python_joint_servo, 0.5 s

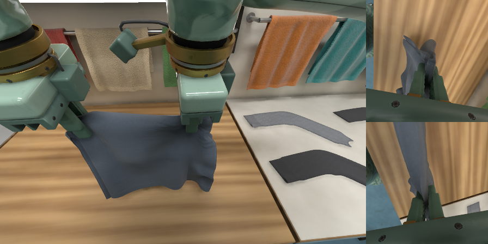R joints 137 17 -82 110 -110 117 -39, 440 -15 252, 19 1 -98, 98 9 19, 7. L joints 146 47 -91 127 154 -116 34, 428 176 252, 19 2 -98, 98 9 19, 9. Torso joints 146. Base. Head 0 42. Camera 245 0 431, 74 0 -67, 0 -100 0
right.servo_j([2.384, 0.294, -1.433, 1.920, -1.923, 2.047, -0.688])
right.gripper.move(0.007)
left.servo_j([2.555, 0.824, -1.593, 2.216, 2.686, -2.027, 0.597])
left.gripper.move(0.009)
torso.move(0.146)
base.move(0.000, 0.000, 0.000)
head.move(0.000, 0.734)

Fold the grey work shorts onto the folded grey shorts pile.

right.servo_j([2.385, 0.294, -1.432, 1.921, -1.924, 2.048, -0.687])
right.gripper.move(0.004)
left.servo_j([2.557, 0.824, -1.593, 2.216, 2.687, -2.028, 0.598])
left.gripper.move(0.006)
